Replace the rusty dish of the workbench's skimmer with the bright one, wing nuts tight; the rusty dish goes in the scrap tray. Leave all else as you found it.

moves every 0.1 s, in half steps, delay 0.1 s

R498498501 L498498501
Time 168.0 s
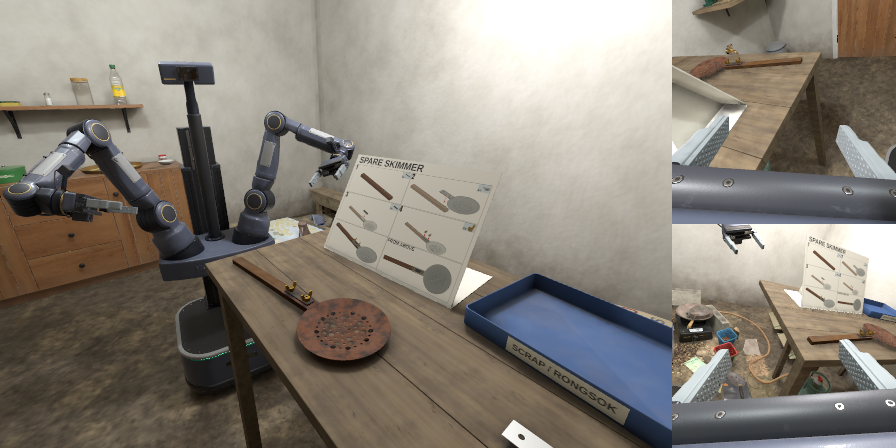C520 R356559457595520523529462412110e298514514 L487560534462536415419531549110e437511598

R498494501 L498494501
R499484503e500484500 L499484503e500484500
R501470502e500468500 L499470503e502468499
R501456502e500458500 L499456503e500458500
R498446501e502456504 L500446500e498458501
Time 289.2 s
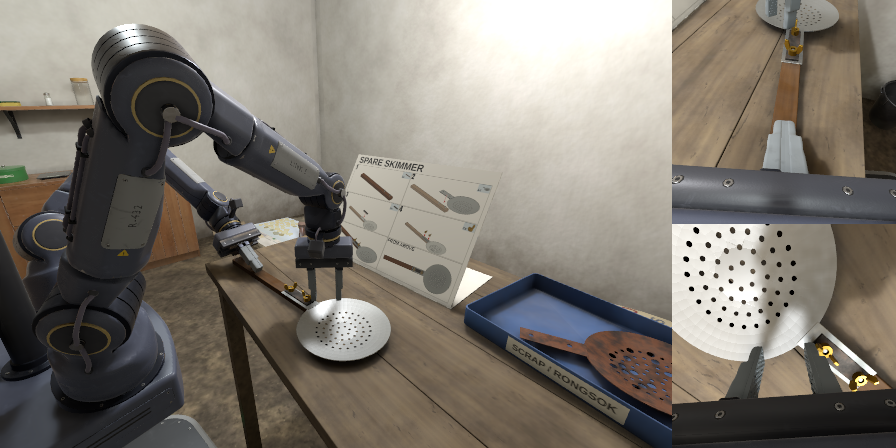C520 R493591390500600500400500501040e455490335 L450591424562555444432500426000e356509476

R483498486
R472500495
R463500501
R466500508
R479498516
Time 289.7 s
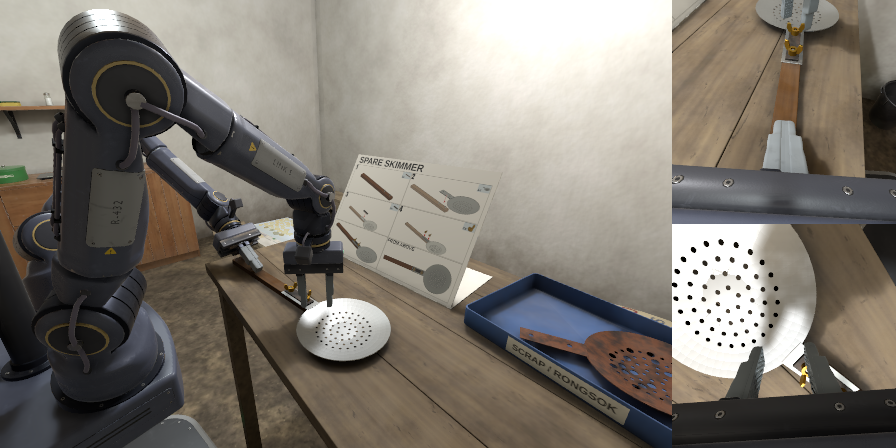C520 R488591386500600500400500501040e450488333 L450591424562555444432500426000e357509476

R491498524
R498500529
R501500537
R504500540
R512500527
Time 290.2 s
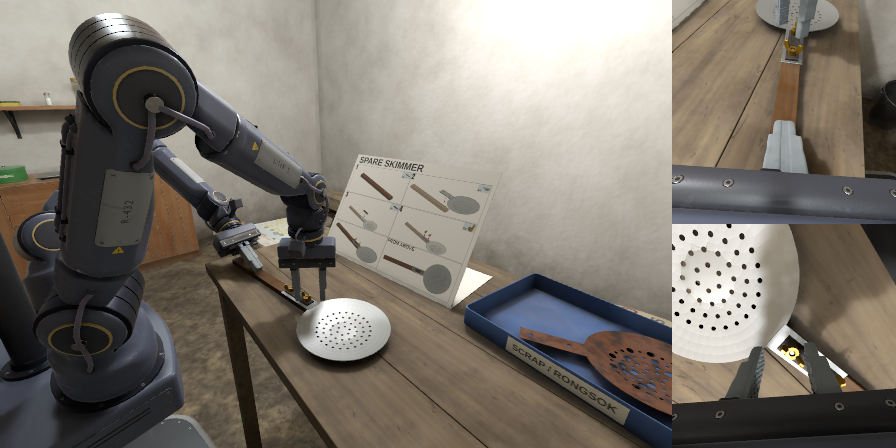C520 R485591392500600500400500500040e453489335 L450591424562555444433500426000e356509476

R515500513
R499500498
R481498487
R476494476
R481490471
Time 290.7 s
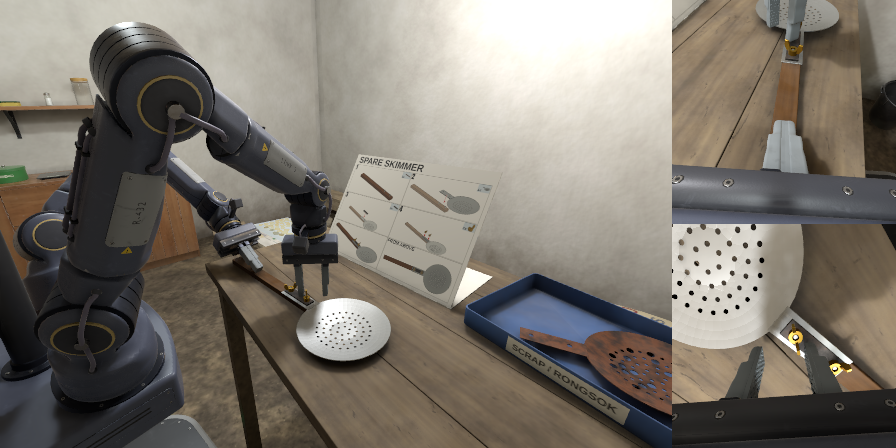C520 R485591395500600500400500500040e454490337 L450591424562555444432500426000e356509476

R491492480
R496496491
hold
hold
R500498500500484500460
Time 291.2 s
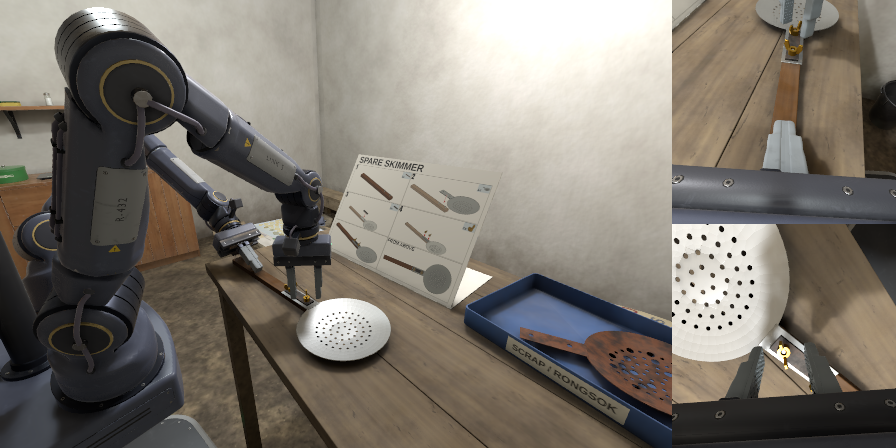C520 R483589391500600500400500501040e450488334 L450591424562555444432500426000e356509476

R500498500500470500500
R500500500500478500500
hold
R500500500500498500500
hold
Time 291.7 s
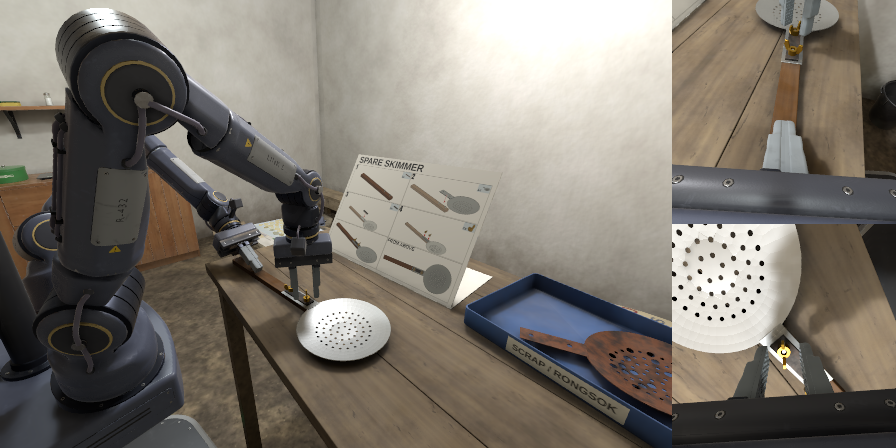C520 R483589391500600500401500487023e450488334 L450591424562555444432500426000e356509476

hold
hold
R500500500500540500500
R500500500500578500500
R500500500500594500500
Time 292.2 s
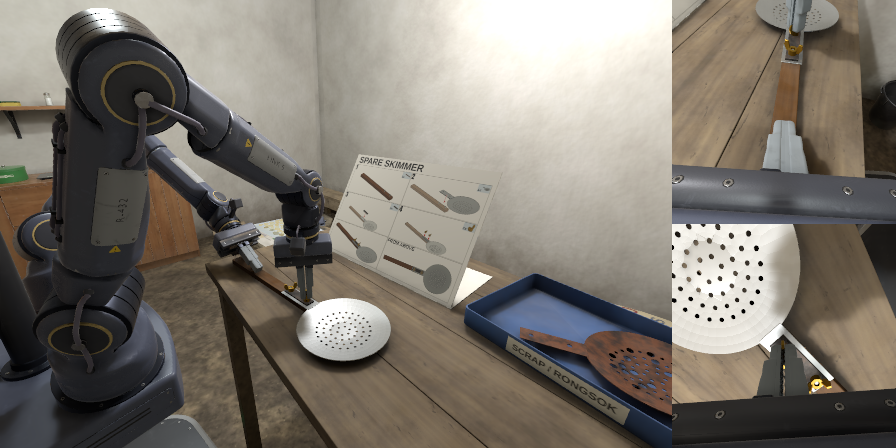C520 R483589391500600500400500496002e450488334 L450591424562555444433500426000e356509476

R500500500500594500500
R500500500500596500500
R500500500501596502500
R500500500501596502500
R500500500500592500500
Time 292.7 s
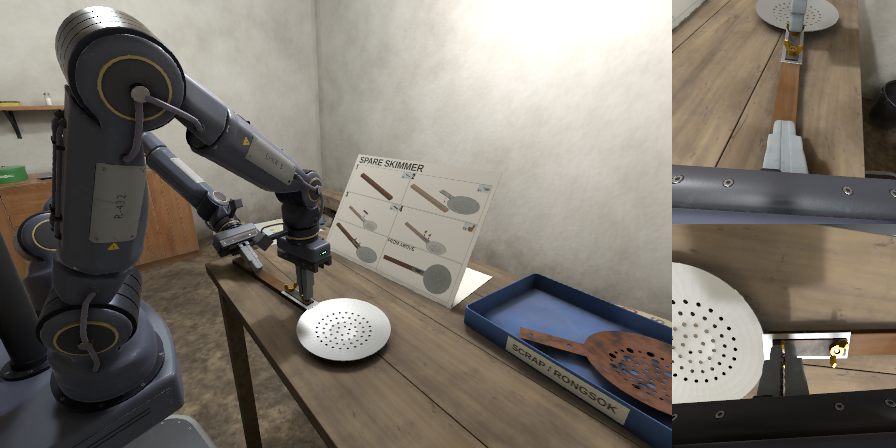C520 R483589391500600500431500573002e449487336 L450591424562555444433500426000e356509476

R500500500500558500500
hold
R500500500500508500500
hold
hold
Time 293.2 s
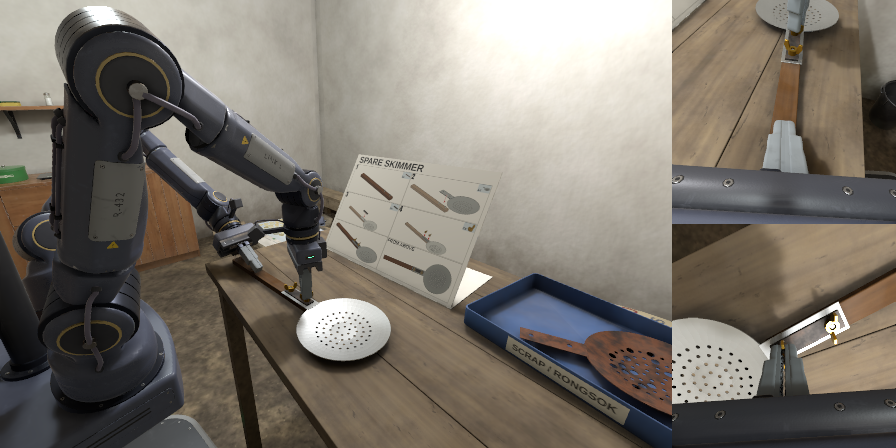C520 R483589391500600500467500595002e448486336 L450591424562555444433500426000e356509476

R500500500500504500512
hold
hold
hold
R500496500 L497522499
R499484498 L497512499
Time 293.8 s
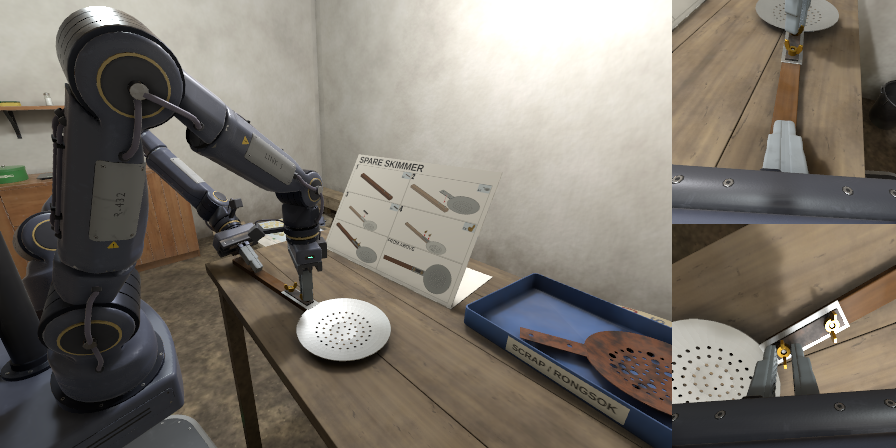C520 R483589391500600500469500595014e448486337 L450591424562555444433500426000e356509476

R497466499500500500540 L496496502504500505540
R498440501500500500540 L497472499503500503540
R497418499500500500540 L498446496503500501540
R499408498500500500527 L497422497501500502540
R497414499 L497414499501500502540
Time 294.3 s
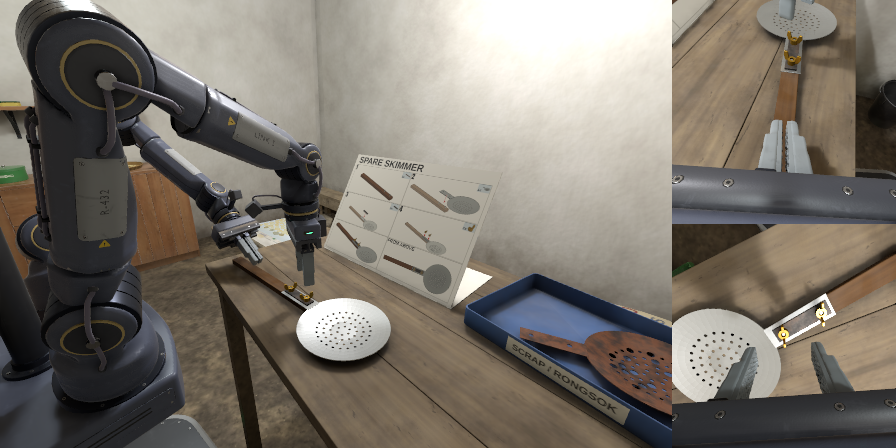C520 R483575391500600500469500595054e442484333 L450584424561557445433500426010e355503471

R497436499 L498428501500500500540
R499460498 L497454499500500500538
R500482500 L500478500
hold
hold
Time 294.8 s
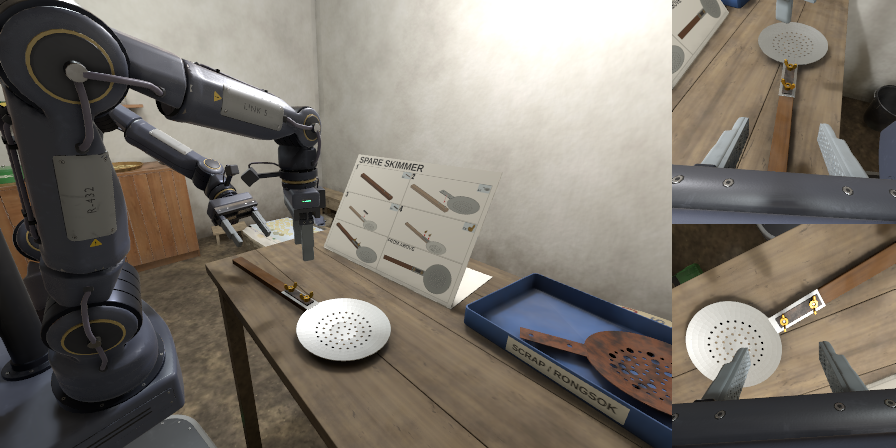C520 R483563391500600500469500595070e438483331 L450570424561557445433500426070e349493461

hold
hold
L497500499
R497502499
hold
R497500499
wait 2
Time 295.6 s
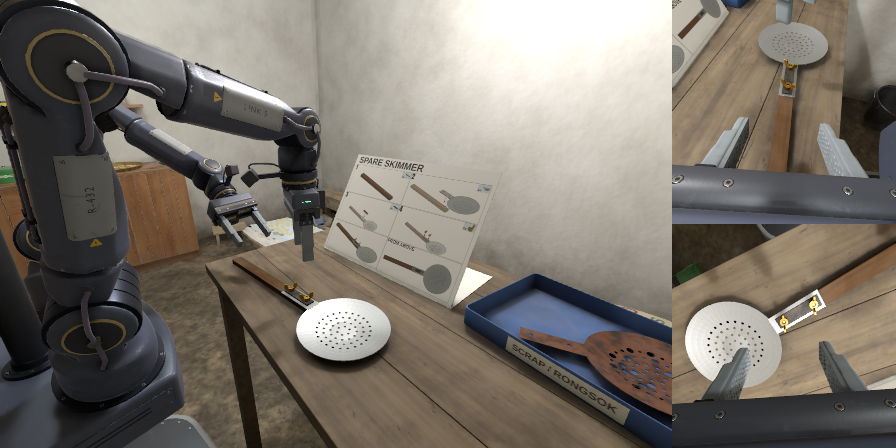C520 R483563391500600500469500595070e438483331 L450570424561557445433500426070e349493461

hold
hold
hold
hold
hold
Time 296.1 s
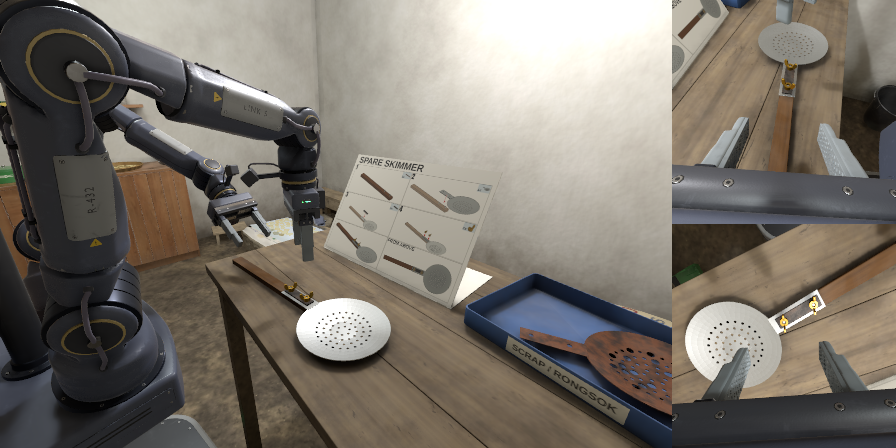C520 R483563391500600500469500595070e438483331 L450570424561557445433500426070e349493461

done
